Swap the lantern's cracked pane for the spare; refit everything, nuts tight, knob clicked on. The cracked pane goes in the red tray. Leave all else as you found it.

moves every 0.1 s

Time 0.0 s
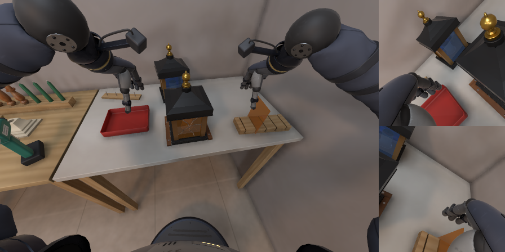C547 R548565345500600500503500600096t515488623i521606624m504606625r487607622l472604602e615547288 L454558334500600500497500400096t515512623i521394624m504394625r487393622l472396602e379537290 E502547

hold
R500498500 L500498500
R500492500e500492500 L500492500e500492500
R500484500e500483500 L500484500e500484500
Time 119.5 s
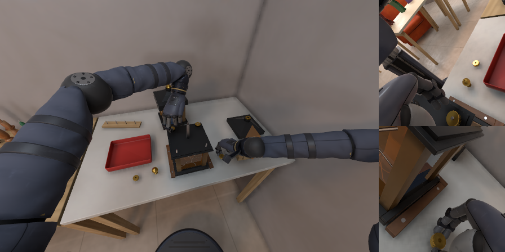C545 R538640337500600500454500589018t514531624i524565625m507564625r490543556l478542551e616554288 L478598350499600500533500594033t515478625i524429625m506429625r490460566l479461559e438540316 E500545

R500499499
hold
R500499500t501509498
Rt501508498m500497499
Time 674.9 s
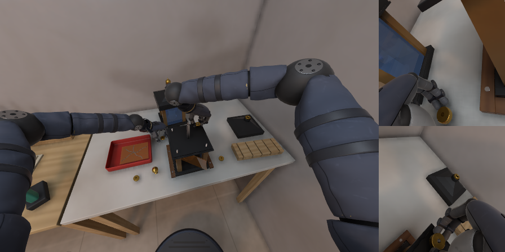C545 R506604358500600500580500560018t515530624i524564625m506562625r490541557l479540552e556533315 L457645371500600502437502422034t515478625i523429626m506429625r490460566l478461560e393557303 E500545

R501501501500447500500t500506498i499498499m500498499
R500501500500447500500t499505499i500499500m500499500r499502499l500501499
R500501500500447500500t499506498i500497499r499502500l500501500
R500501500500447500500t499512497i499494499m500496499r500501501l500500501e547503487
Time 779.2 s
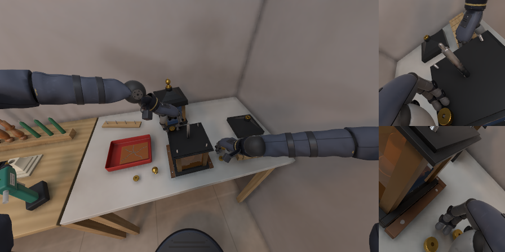C545 R538638337500600501455500589037t514521625i523572626m506573625r490541565l479539559e615553289 L478604350500600500410500457031t515476624i524430626m506430625r490460566l479460559e395527298 E500545

L501500500500480500500
L501501500500481501500e528459495
L500500500500481500500e539454493
L499499500500481500500e536463493
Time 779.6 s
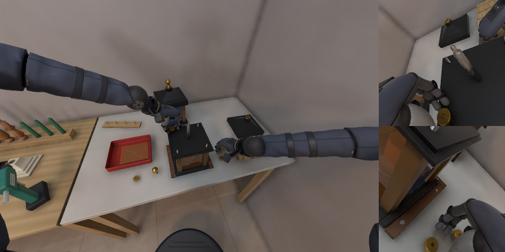C545 R538639337500600501455500589037t514521625i523572626m506573625r490541565l479539559e616553289 L478604350501600500426501433031t515476624i524430626m506430625r490460566l479460559e406510296 E500545

L499499499499481500500e521481496
L500500499499481500500e504498500
L500500501500480500500e493509504
L499500501500480500500e489515506
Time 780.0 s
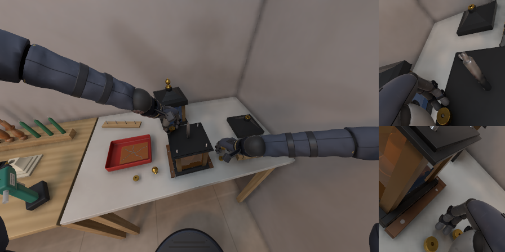C545 R537638337500600501455500589037t514521625i523572626m506573625r490541565l479539559e615553289 L478603350500600500444500417031t515476624i524430626m506430625r490460566l479460559e409507295 E500545

L500499501500480500500e490516507
L501500500500471500500e494523512
L501500500500458500500e506524518
L500500500500449500500
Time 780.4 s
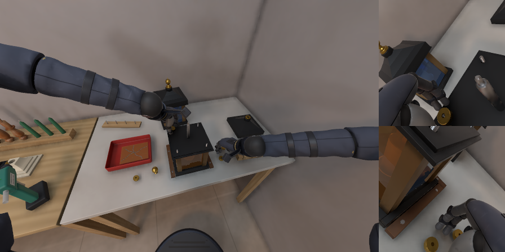C545 R538638337500600501455500589037t514521625i523572626m506573625r490541565l479539559e616553289 L478603350501600500488500401031t515476624i524430626m506430625r490460566l479460559e408516300 E500545

L500500500500447500500
L501500500500447501500e547499516
L501500500499447501500e543509517
L501500499499447501500e531528520
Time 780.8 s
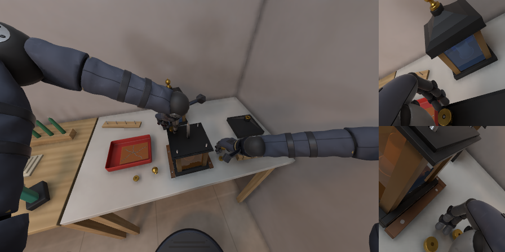C545 R537639337500600501455500589037t514521625i523572626m506573625r490541565l479539559e615553289 L477603350501600501561500421031t515476624i524430626m506430625r490460566l479460559e424518307 E500545

L500502499499447500500
L499502500499447500500e532518511
L501500499499447500500t500499500i500503500m500501500
L502500498499447500500t500495500i500506500m500505500
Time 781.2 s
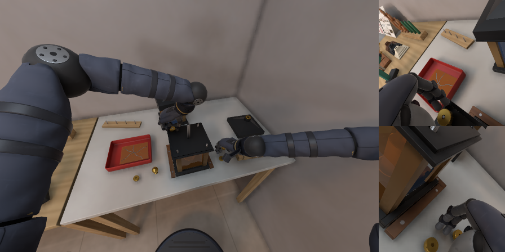C545 R538638337500600501455500589037t514521625i523572626m506573625r490541565l479539559e616553289 L478603350501600500599499487031t515476624i524431626m506430625r490460566l479460559e436528313 E500545

L501500499499448500500i500506500e519517506
L499501501500463501500t500496500m500505500
L499500501500484500500t500494499i499505499m500502499r500500499
L500500499t502482494i498510496m500508496r500500497l500500498
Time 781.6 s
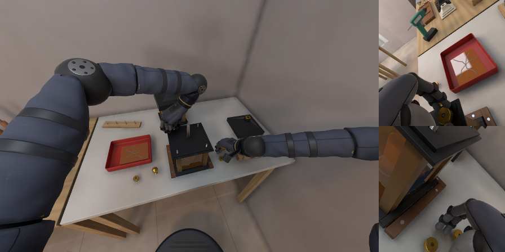C545 R538639337500600501455500589037t514521625i523572626m506573625r490541565l479539559e615553288 L478604350500600500592500539021t515471624i524436626m506435625r490460566l479460559e442533314 E500545

Lt503473490i498514495m499511495
L500500499500501500500r500500497l500500497
L500499499500516500500t503474489i498514495m500511495r500500497
L499499499500537500500t503475490m500510496r500500497l501499498
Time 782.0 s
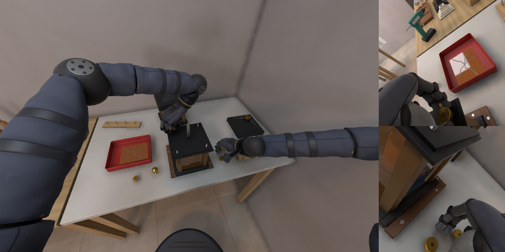C545 R537639337500600500455500589037t514521625i523572626m506573625r490541565l479539559e615553288 L478604350501600500593499537017t515469624i524437625m505437624r490460563l479460557e441532314 E500545

L499499499500549500500t502478492i497512496m500509497r500500497l501499498e484482494
L499499500501552500500t502480493i497511496m500508497r500500497l500499498
L499499500501553500500t501482494i498510497m500507498l500500498
L499499500500553500500t501485495i499509497m500505498r500499497l500500498e469484490
